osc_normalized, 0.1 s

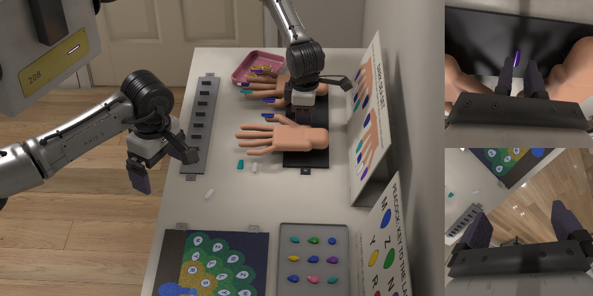R 505 -142 275, 0 0 -100, 0 -100 0, 94. L 517 369 43, 0 0 -100, 43 -90 0, 20. Base. Camera 1234 -853 1232, -46 58 -67, 81 58 -6

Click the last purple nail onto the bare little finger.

[0.000, 0.000, 0.000, 0.000, 0.000, 0.000, -1.00, 0.000, 0.000, 0.000, 0.000, 0.000, 0.000, 0.57, 0.000, 0.000, 0.000]
